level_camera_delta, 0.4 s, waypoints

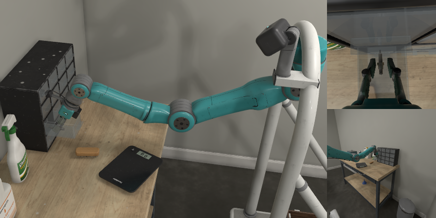R -385 1028 1318, -48 87 8, 15 0 99, 31. Camera 1132, 2 58 82, 100 -4 0

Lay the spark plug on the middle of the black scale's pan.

R500500500500499500469
